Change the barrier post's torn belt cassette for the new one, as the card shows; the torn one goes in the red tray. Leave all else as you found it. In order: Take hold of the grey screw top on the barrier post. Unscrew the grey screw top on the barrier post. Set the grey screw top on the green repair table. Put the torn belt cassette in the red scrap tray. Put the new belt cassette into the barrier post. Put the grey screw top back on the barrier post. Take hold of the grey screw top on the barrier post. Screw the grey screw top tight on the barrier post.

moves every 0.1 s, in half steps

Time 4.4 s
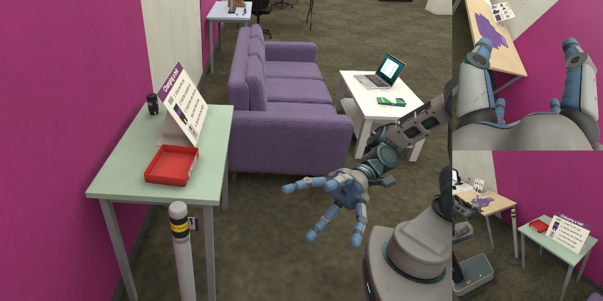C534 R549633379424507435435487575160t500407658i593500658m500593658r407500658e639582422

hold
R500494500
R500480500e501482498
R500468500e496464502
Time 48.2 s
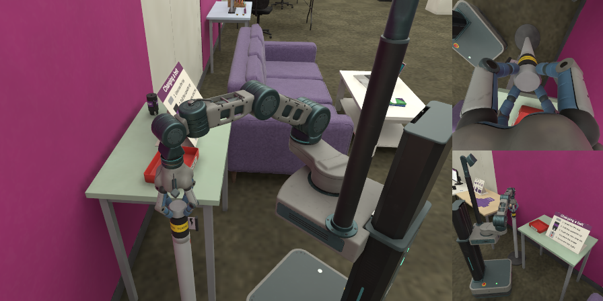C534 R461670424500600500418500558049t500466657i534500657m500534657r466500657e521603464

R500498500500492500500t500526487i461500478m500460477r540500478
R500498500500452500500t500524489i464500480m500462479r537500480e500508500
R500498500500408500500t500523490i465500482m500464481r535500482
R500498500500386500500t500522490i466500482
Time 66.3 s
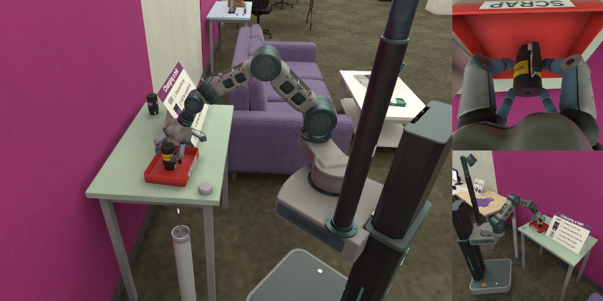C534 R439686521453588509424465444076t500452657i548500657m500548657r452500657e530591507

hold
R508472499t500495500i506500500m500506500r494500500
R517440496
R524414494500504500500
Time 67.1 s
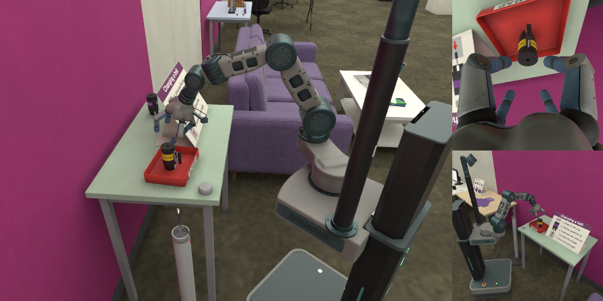C534 R443659520457588518413465464087t500447657i553500657m500553657r446500657e540580502

R481436491500554500500
R478442491502554501500
R475444492502554504500
R474446490503556508500
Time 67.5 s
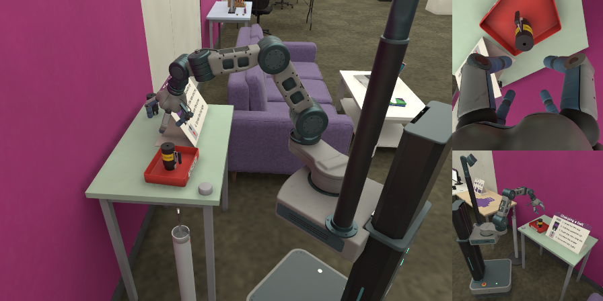C534 R439647519464587533407462500087t500447657i553500657m500553657r446500657e533580494

R473446492505554510500
R468446491506552511500
R464444490508550512500
R465448488508542512500
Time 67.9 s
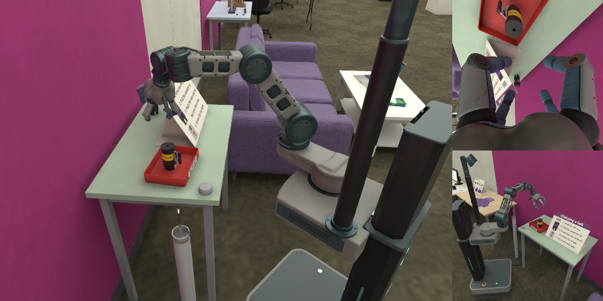C534 R432635518472583547417454531087t500447657i554500657m500553657r446500657e517583482

R471456491508532509500
R484474497506520505500
R494492498
hold
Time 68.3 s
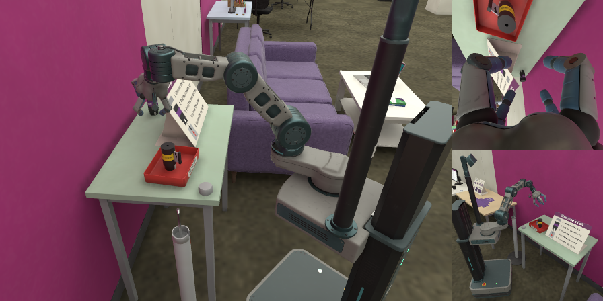C534 R430630517475581553422451539087t500447657i554500657m500553657r446500657e507585473

hold
hold
hold
hold
hold
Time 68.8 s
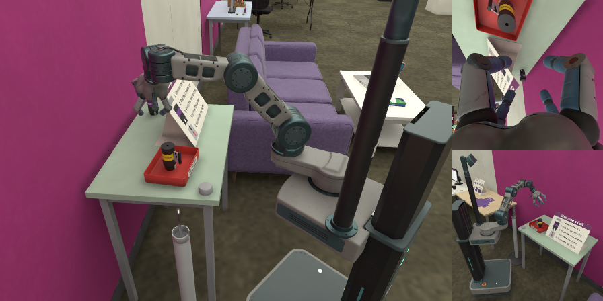C534 R430630517475581553422451539087t500447657i554500657m500553657r446500657e507586473

B500500496
B500500489
B500500479
R502500504 B500500471
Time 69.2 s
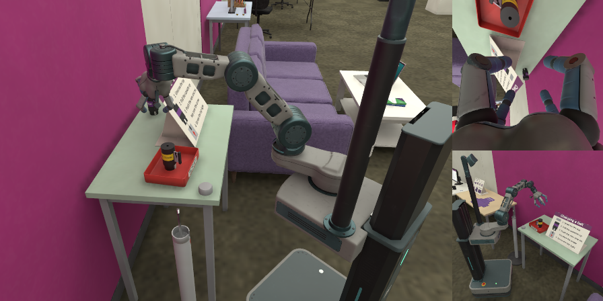C534 R433630524477581554424450542087t500447657i554500657m500553657r446500657e507586476

B500500464
B500500457
B500500451
R502500501 B500500445
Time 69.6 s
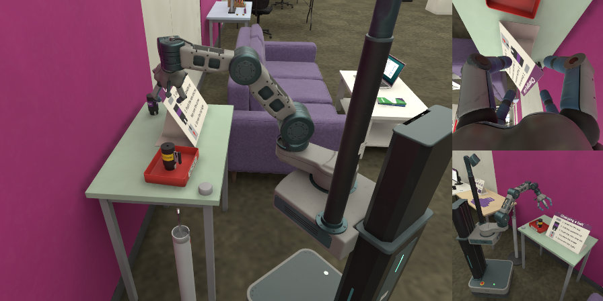C534 R445630546485581557431451552087t500447657i554500657m500553657r446500657e512585487

B500500439
R502498501 B500500433
B500500429
R502500501 B500500426
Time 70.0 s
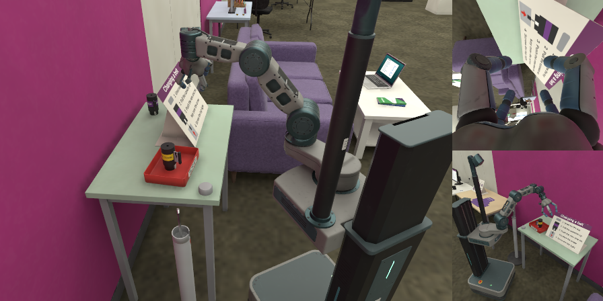C534 R469630576497581559443451566087t500447657i554500657m500553657r446500657e521585504

B500500423
B500500420
B500500419
B500500419
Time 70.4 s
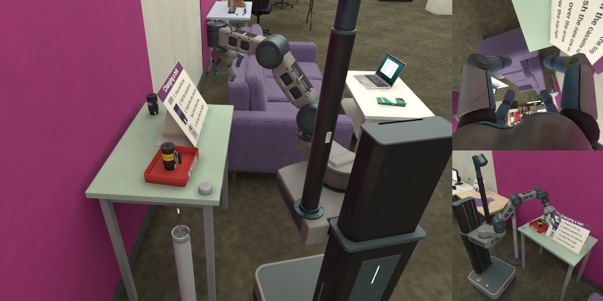C534 R504630603512581557461451578087t500447657i554500657m500553657r446500657e537585520

B500500419
B500500419
B500500421
B500500425
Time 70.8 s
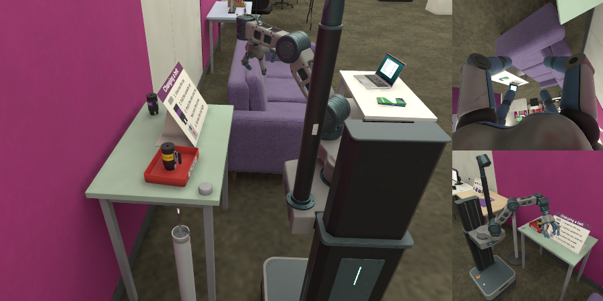C534 R544630621525581553481451585087t500447657i554500657m500553657r446500657e557585533

B500500429
B500500432
B500500437
B500500443
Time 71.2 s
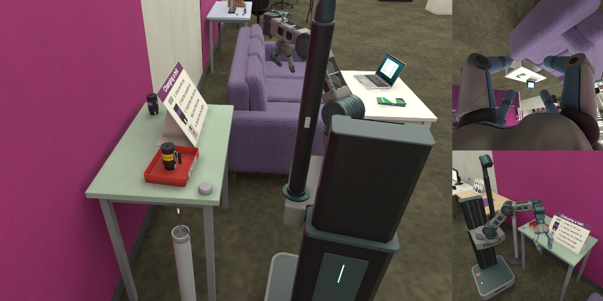C534 R580630629535581547499451587087t500447657i554500657m500553657r446500657e575585539

B500500450
B500500456
R497500500 B500500463
B500500471
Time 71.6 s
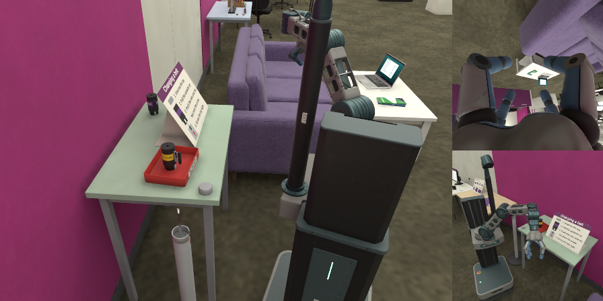C534 R603630629541581542510451586087t500447657i554500657m500553657r446500657e588585542

B500500479
R498498499 B500500487
R497498500
B503500502
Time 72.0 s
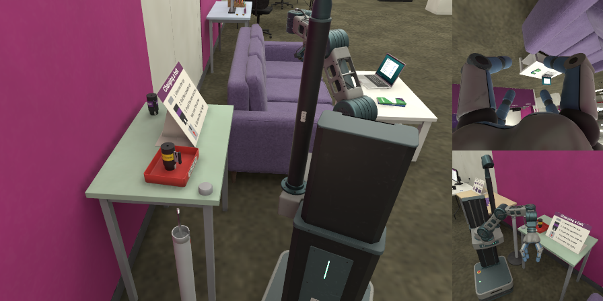C534 R609630629542581540513451586087t500447657i554500657m500553657r446500657e592585542

B508500508
B515500514
B521501521
R500502500 B527501526
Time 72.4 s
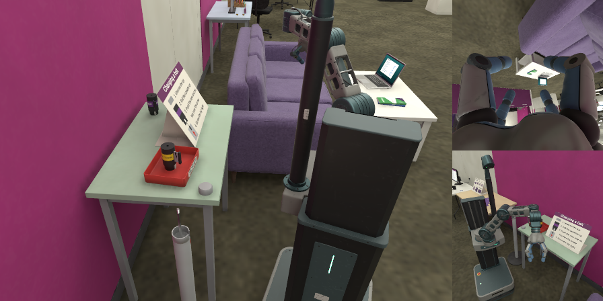C534 R603630636540581543508450586087t500447657i554500657m500553657r446500657e590586547

B532501530
R502500501 B538501535
B544502541
R496502502 B548502546
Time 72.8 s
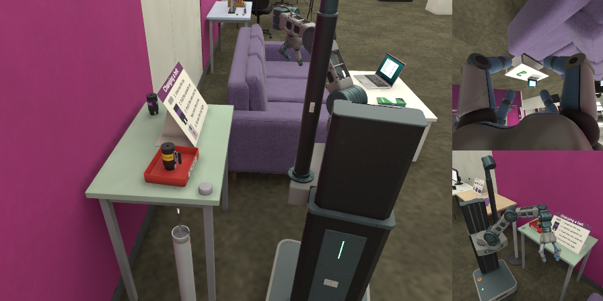C534 R588630652535581547498450587087t500447657i554500657m500553657r446500657e586585561

B552503549
B557503552
B561503555
B564503558
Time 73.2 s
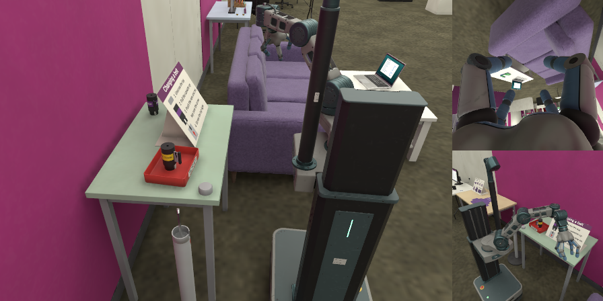C534 R563630672527581552484451585087t500447657i554500657m500553657r446500657e577586581

R498500499500498500500 B566504562
B568504565
B570505565
B571505565
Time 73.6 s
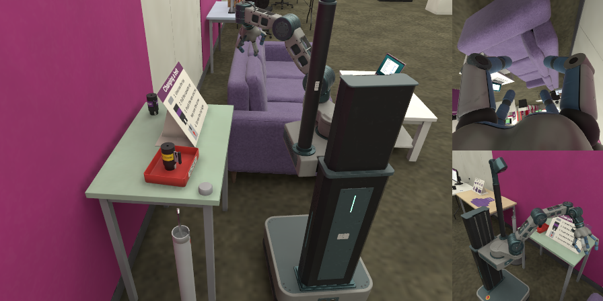C534 R529630689515581557466450580087t500447657i554500657m500553657r446500657e562585603

B571505565
B571505565
B570505565
B569504563
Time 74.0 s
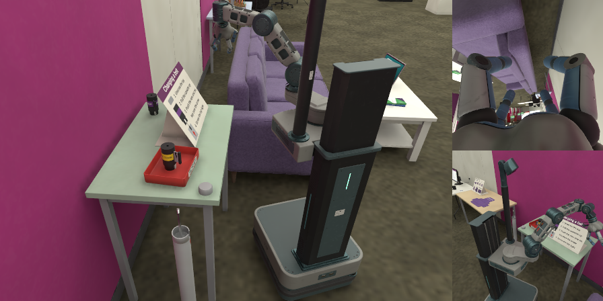C534 R492630699503581558450451571087t500447657i554500657m500553657r446500657e541585622

B567504561
B565504560
B563504558
B559504554
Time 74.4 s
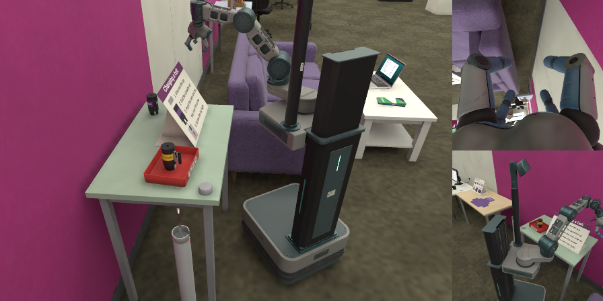C534 R457630702492581558438451561087t500447657i554500657m500553657r446500657e520585636

B555503551
R501498498 B551503546
B546503542
B541502537
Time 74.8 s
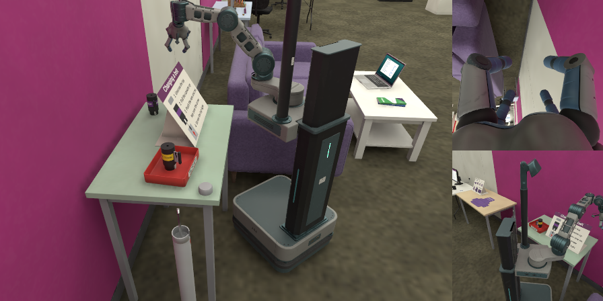C534 R429630699484581556429451551087t500447657i554500657m500553657r446500657e501585643

R501498498 B536502530
B530501526
R502498501 B524501520
B519501514
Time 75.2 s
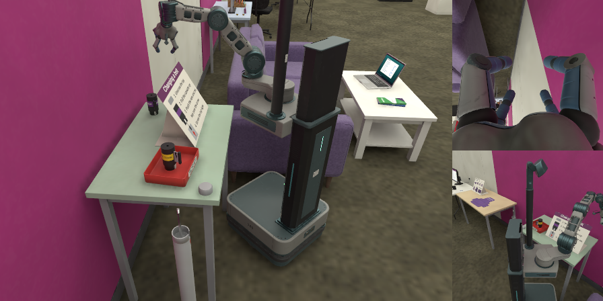C534 R414630697479581555426451545087t500447657i554500657m500553657r446500657e489585647

R503498503 B513501509
R502500501500502500500 B506501504
hold
hold
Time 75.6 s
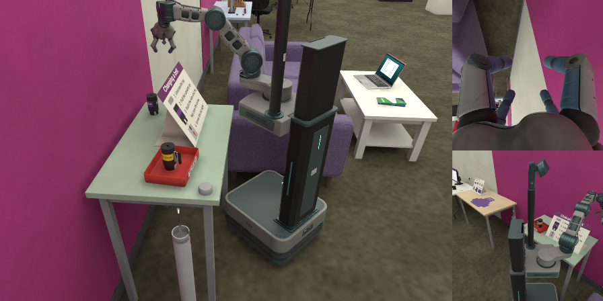C534 R412630697479581555426451545087t500447657i554500657m500553657r446500657e486585648

hold
hold
R497496470494496500500e503490487 B500500500
R492494440489492501500t500507500i489500499m500489499r511500499e506486476
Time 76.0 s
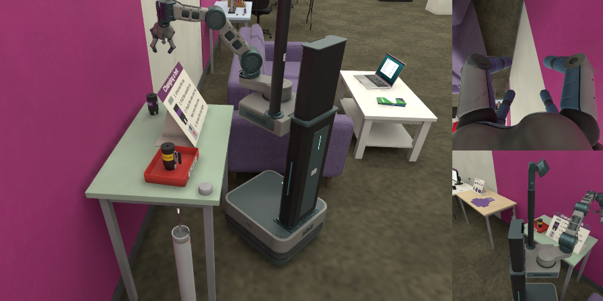C534 R412630693478583552425452545087t500447657i553500657m500553657r447500657e486585647

R489494413482488500500t500503500i496500500m500496500r504500500e510488474
R487496403476482500500t500509499i486500498m500486498r514500498
R485498399470478503500t500499501i502500501m500502501r498500501
R486500397468478503500t500498501m500503501r497500501
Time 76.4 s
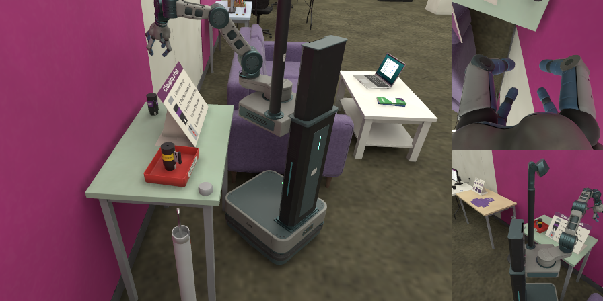C534 R408629672471590533420458543073t500453657i545500657m500545657r455500657e489582644

R486504397466476505500m500506501
R486506397469476505500t500499500e523532531
R491506410473480506500i501500500e514542523
R491506420479484506500
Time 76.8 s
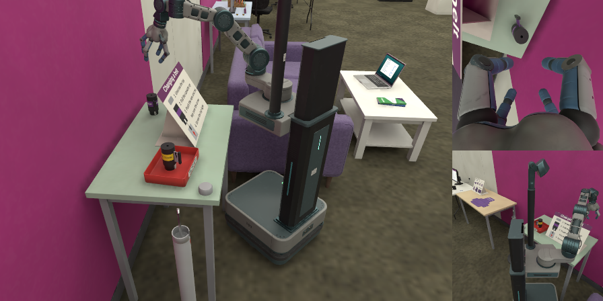C534 R406631651465593511415463538079t500451658i549500658m500549658r451500658e493587648

R492508437485488505500
R493506454489492504500
R497502476
R499500492
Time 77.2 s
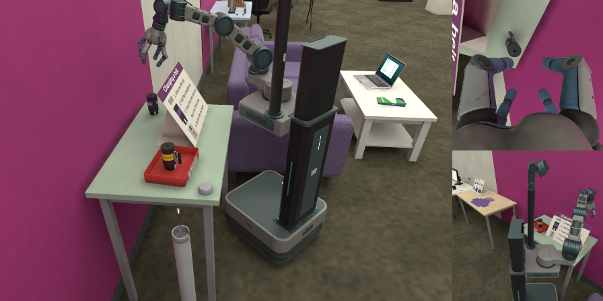C534 R405632642463593504414464536079t500451658i550500658m500549658r451500658e494592648

R500500500
hold
hold
R495526503498502493500
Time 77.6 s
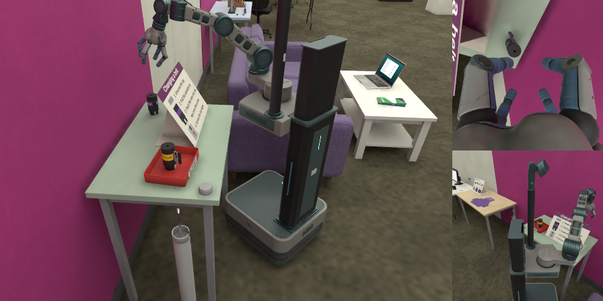C534 R405632643463593503414465537079t500451658i550500658m500549658r451500658e494593648

R491554508496506483500
R484576512496512475500
R482582511492514469500
R485584508492516466500
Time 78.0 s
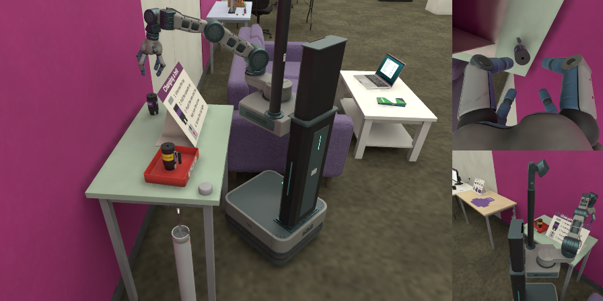C534 R402649645483598501412484545080t500451658i550500658m500549658r451500658e483599647

R485584508495516466500
R488578505497512473500
R492570503499508483500
R495556506
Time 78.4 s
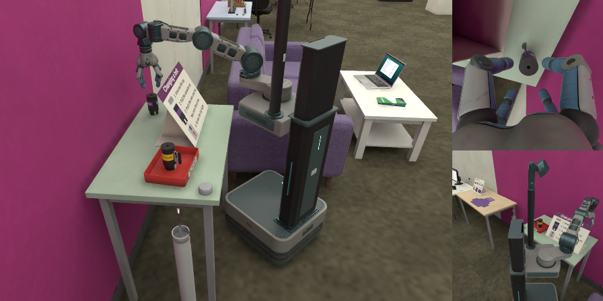C534 R400665646500600500415500552080t500451658i550500658m500549658r451500658e470607644

R496542505
R497522503
R500506500
hold
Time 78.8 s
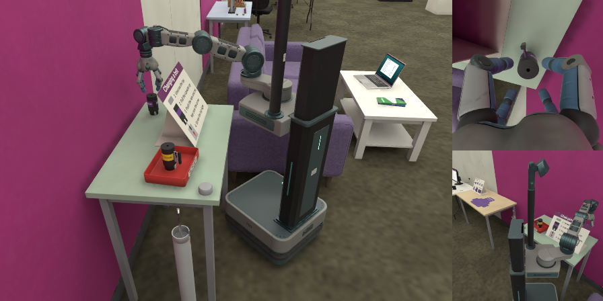C534 R400669646500600500415500552080t500451658i550500658m500549658r451500658e469612645

R500500500
hold
hold
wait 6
R497502500503500497500
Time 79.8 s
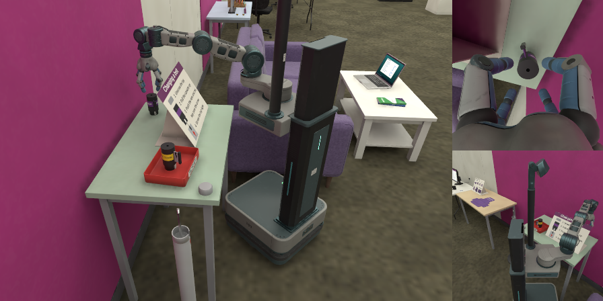C534 R400669646500600500415500552080t500451658i550500658m500549658r451500658e469613645

R496506502505500494500
R494508500507496492500
R497508500508492494500
R498506499507490495500
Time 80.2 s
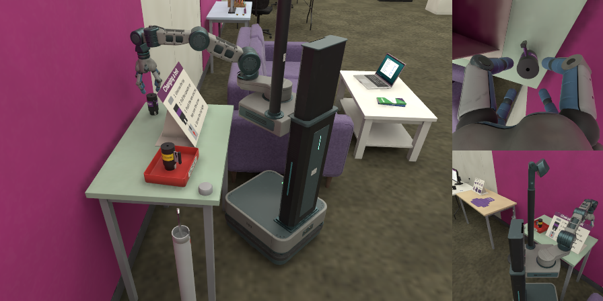C534 R399670647504600505413502550080t500451658i550500658m500549658r451500658e466606639

R503506497505492497500e488486453
R504504498503494497500
R504502501
hold
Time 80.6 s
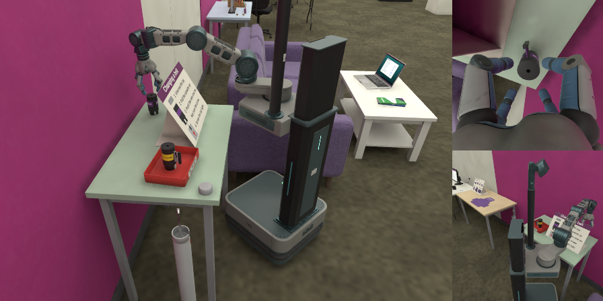C534 R399671646506600506411503546080t500451658i550500658m500549658r451500658e465604633

hold
R501510498503498500500t500501500i499500500m500499500r501500500
R500522500504496498500t500505499i494500499m500494499r506500499e495508488
R500532500503496497500t500501500i499500500m500499500r501500500e492510491
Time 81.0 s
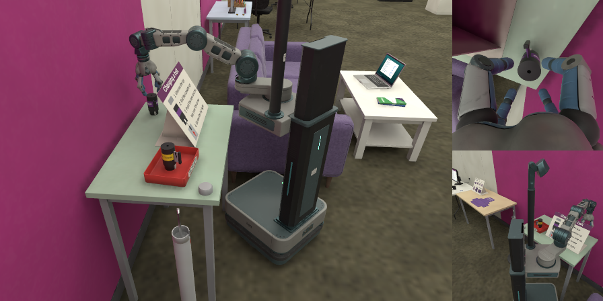C534 R399673647507599508411502545077t500452658i548500657m500548657r452500657e464605632

R498538499503496497500i499500500m500499500e500504500
R500542503502496504500t500499500m500501500
R500542503499496510500t500501500r501500500
R503540500494496516500t500507498i490500498m500490498r510500498
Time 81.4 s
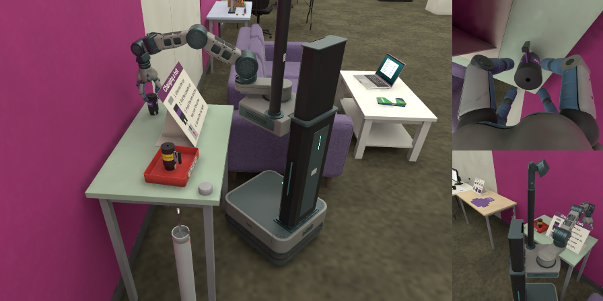C534 R399682647505599510409500542075t500453657i547500657m500547657r453500657e466602634

R501538498490498518500t500504500i496500500m500496500r504500500
R502530501487500512500t500508499i488500498m500488498r512500498
R500524503488500505500t500499501i501500501m500501501r499500501
R499522502491500498500i503500501m500503501r497500501
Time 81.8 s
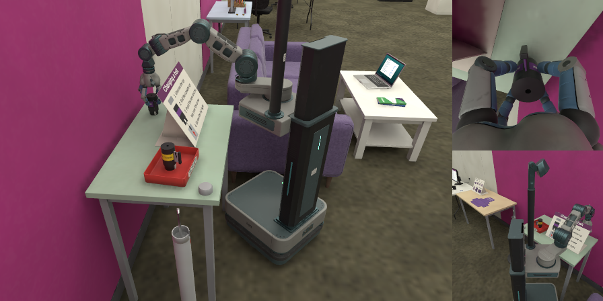C534 R399689646497600503409496542060t500460657i538500656m500538656r462500656e468598639

R500518500494500492500
R499510502
R500504500
hold
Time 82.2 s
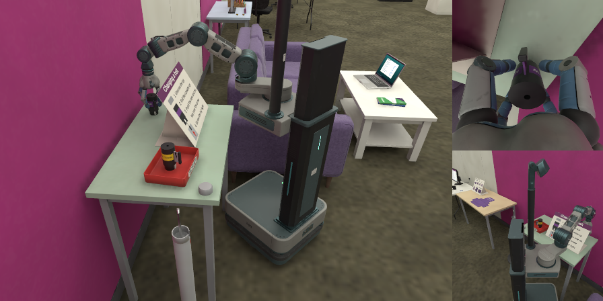C534 R399692646500600500409500542067t500456658i543500658m500543657r457500658e466601640

Rt500506500i494500500m500494500r506500500
Rt500512500i488500500m500488500r512500500
Rt500509500i492500500m500491500r508500500
Rt500508497i487500496m500487496r513500496
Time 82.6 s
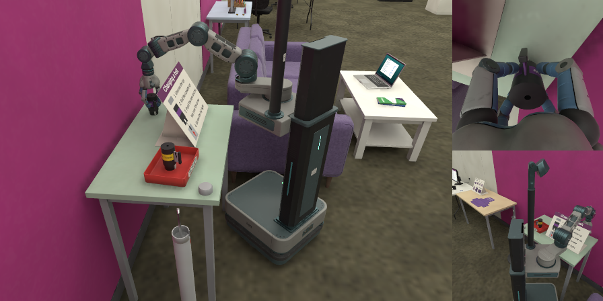C534 R399692646500600500409500542052t500465658i536500658m500535658r465500658e467601640

Rt500518492i472500487m500473487r528500487
Rt500527486i458500476m500459476r541500476
Rt500528487i458500475m500459476r541500476
Rt500528486i457500474m500458475r542500475
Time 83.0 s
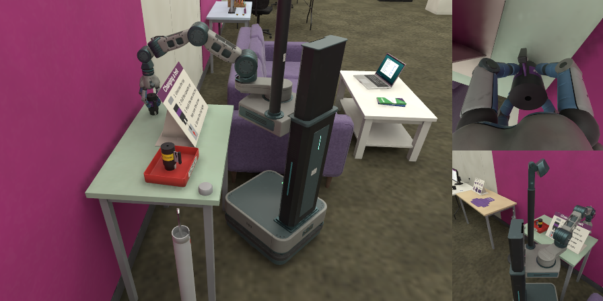C534 R399692646500600500409500542047t500467656i534500657m500533657r467500657e466601640

hold
Rm500458474r542500474
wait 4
R500496500
hold
hold
hold
